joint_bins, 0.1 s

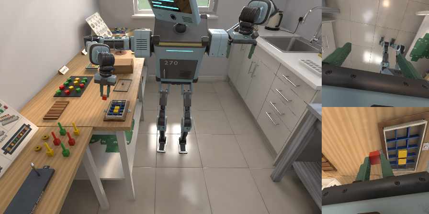R joints -47 105 78 115 -98 90 36, 465 -427 94, 15 -16 -98, -5 98 -17, 24. L joints 30 129 27 122 -43 90 -140, 332 320 299, 0 0 -100, 0 -100 0, 110. Torso joints 394. Base. Camera 1331 -51 675, -80 -5 -60, -6 100 1

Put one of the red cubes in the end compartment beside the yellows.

127 142 126 120 127 125 135 51 128 128 128 128 128 128 128 255 128 128 128 128
